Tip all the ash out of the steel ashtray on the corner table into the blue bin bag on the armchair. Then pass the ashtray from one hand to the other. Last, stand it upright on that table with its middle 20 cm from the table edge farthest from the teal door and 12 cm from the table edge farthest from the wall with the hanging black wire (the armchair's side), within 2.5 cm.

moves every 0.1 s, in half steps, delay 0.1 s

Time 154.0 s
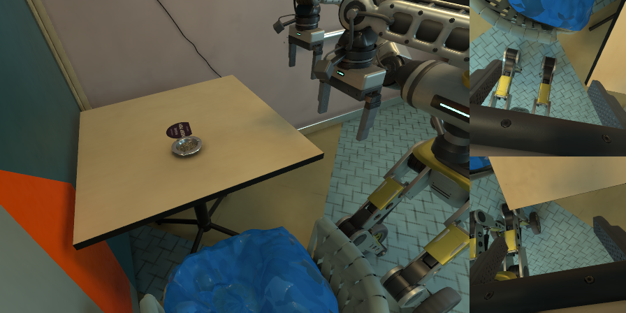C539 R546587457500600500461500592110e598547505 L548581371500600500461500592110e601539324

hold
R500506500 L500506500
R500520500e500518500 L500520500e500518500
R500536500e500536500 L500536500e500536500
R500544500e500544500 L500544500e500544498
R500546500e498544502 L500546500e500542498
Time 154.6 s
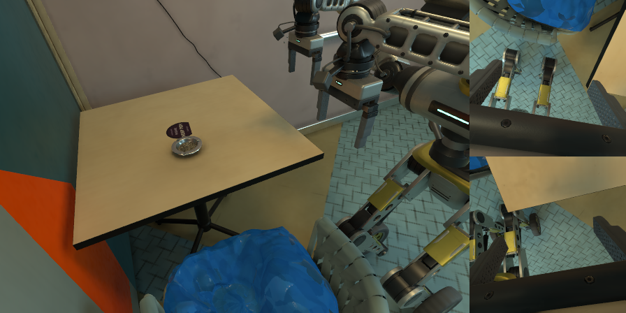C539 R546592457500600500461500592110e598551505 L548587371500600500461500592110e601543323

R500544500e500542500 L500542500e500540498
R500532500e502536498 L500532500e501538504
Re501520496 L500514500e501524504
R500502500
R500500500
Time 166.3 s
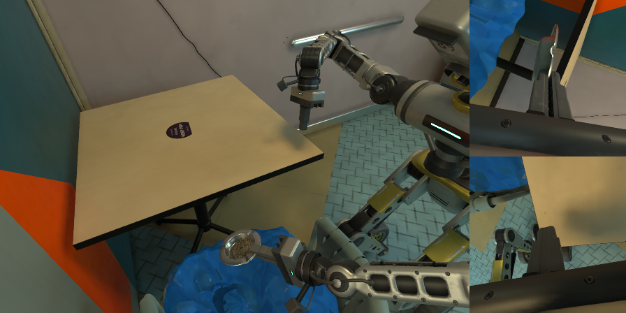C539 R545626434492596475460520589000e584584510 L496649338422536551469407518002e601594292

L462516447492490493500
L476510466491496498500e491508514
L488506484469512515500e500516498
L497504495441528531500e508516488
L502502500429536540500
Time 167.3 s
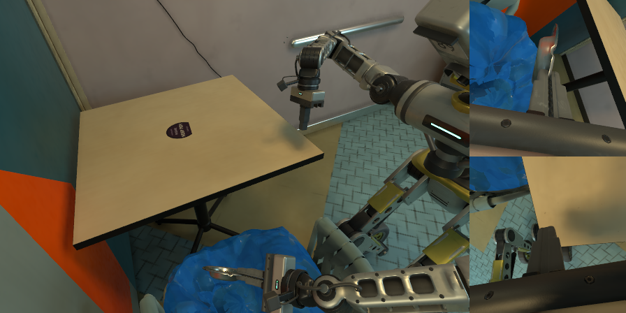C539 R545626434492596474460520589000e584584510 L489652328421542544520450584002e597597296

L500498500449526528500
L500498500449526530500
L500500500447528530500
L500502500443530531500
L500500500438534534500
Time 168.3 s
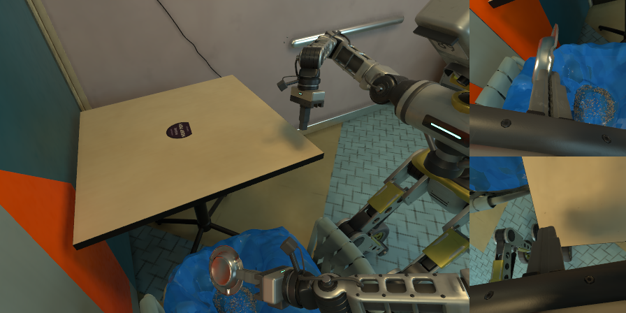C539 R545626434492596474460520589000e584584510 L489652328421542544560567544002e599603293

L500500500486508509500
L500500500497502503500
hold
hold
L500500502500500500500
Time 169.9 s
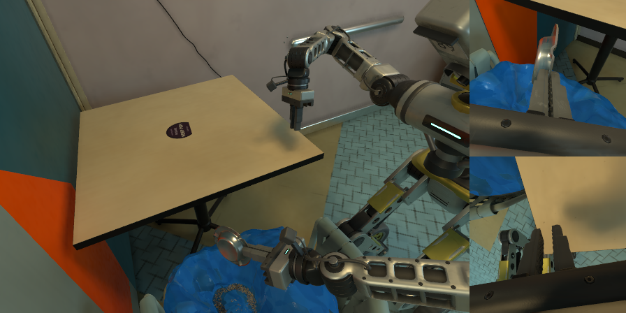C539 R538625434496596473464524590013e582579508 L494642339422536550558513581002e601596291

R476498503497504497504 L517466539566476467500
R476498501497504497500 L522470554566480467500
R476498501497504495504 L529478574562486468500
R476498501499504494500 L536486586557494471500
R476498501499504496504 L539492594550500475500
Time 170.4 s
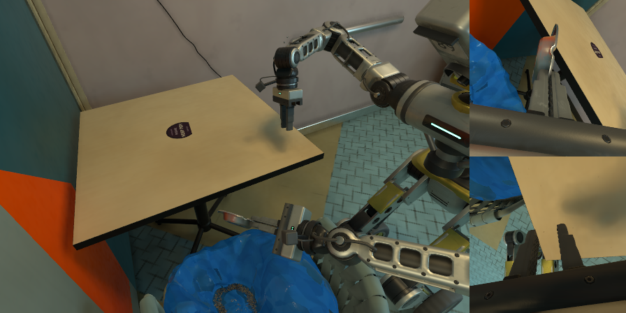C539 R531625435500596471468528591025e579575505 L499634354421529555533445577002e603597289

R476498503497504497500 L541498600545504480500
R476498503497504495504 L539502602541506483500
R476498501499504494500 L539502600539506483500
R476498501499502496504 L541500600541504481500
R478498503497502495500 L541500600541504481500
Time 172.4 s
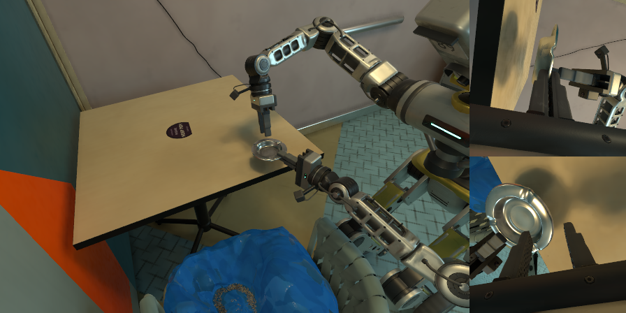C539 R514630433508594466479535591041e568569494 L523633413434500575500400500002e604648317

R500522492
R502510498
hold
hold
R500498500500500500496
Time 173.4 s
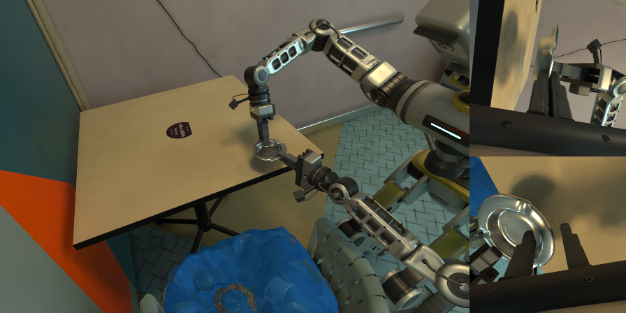C539 R513635431508594466479535591033e566570492 L523633413434500575500400500002e604648317

hold
R500500500500500500496
hold
R500500500500500500496
hold
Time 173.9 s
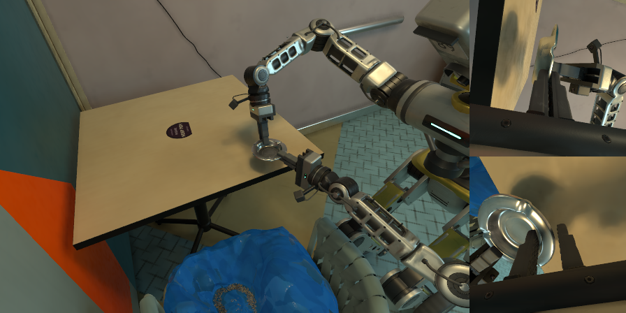C539 R513635431508594466479535591025e566570492 L523633413434500575500400500002e604648317

R500502500500500500496 L500500498500500500500
hold
R500500502500500500496
hold
R498500502500500500496
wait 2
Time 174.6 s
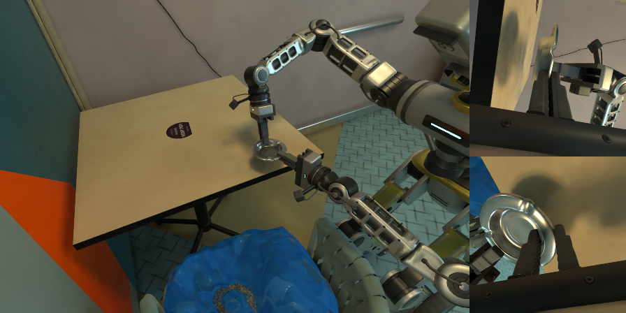C539 R514635431508593465479536591019e566570493 L523633413434500575500400500002e604648317

hold
L502500498500500500528
hold
R500500502502500500505
hold
L505498495500500500504
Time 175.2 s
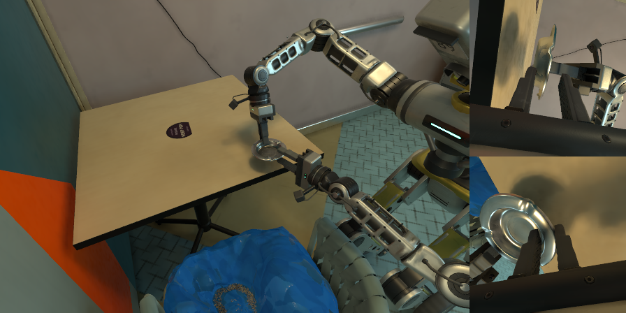C539 R514635431508594466479535591019e566570492 L523633412434500575500400500030e604648317

L513496487
R495500505 L526490472500500500511e517500467
R489502517 L541484452e529498448
R479506535 L550480440500500500511e539498438
R467512556500500502500 L554478439e543494435
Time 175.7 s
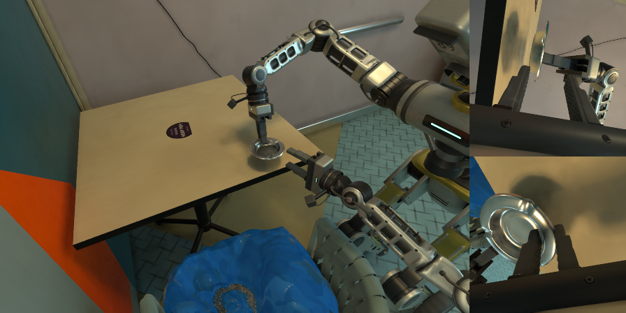C539 R512635433508594466479535591019e565570493 L529631406434500575500400501045e608648310

R463522566 L546482449500500500504e539492444
R466532559 L533488464
R474536541 L518492480
R488530521
R495520507
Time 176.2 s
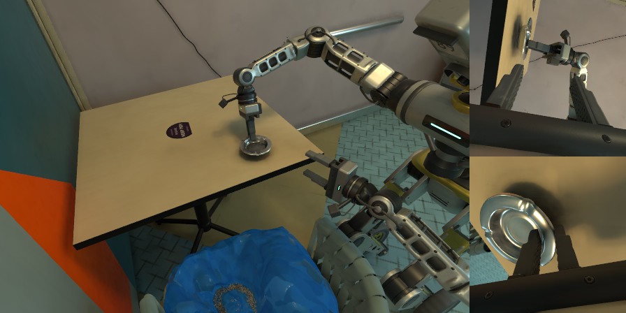C539 R503643448508594466478535591019e564576494 L540626394434500575500400500060e617647297

R498512500
R500506500
hold
hold
R500500500500500500510
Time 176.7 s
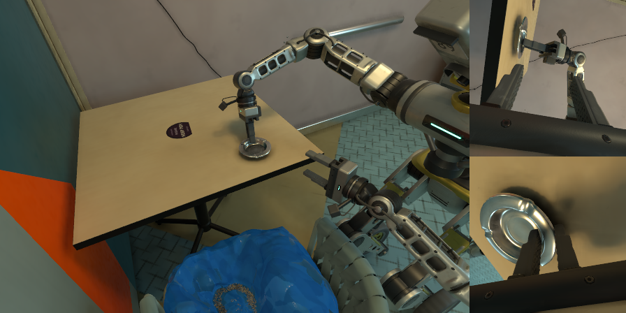C539 R503645449508594466478535591019e564577494 L539626394434500575500400500060e617647297

R500500500500500500509
hold
hold
R500494502
R499482506
R496464511500500500504
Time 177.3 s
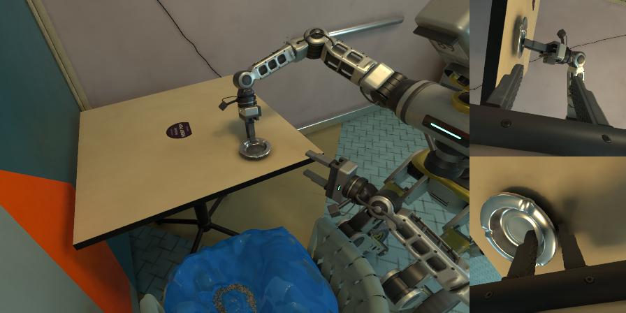C539 R503645449508594466478535591028e564577495 L539626394434500575500400500060e617647297

R495446515
R496430517500500500512
R496416517
R497418513502500500506
R498436509
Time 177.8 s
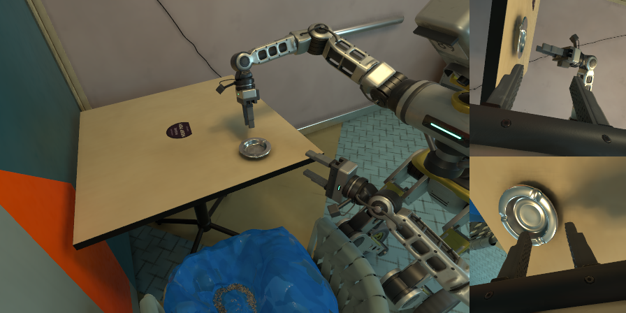C539 R502629453507594466478535591044e566573495 L539626394434500575500400500060e617647297

R499460506
hold
R500498500
hold
hold
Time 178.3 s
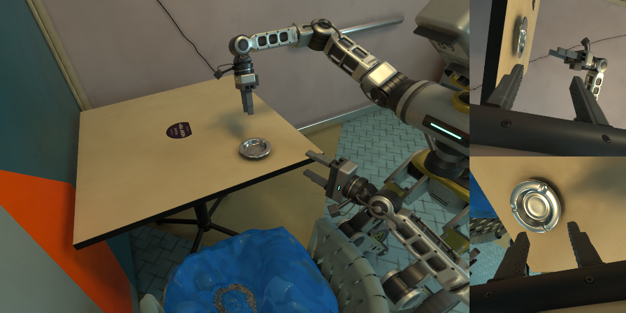C539 R502619454508594467478534592050e567570494 L539626394434500575500400500060e617647297

hold
hold
hold
hold
hold
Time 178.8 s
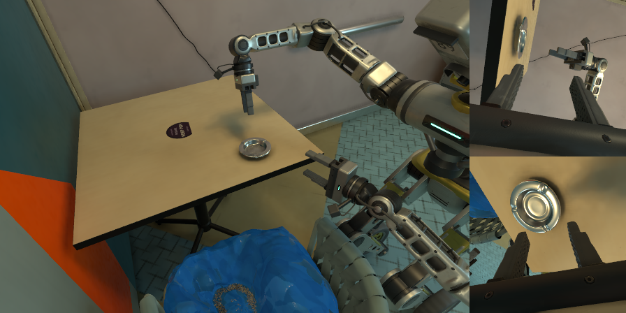C539 R502619454508594467478534592050e567570493 L539626394434500575500400500060e617647297

hold
hold
hold
hold
hold
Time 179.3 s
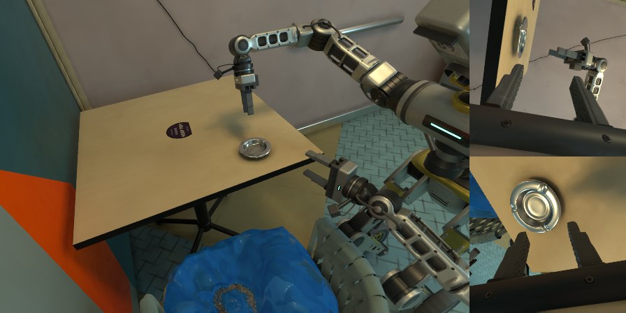C539 R502619454508594467478534592050e567570493 L539626394434500575500400500060e617647297

done
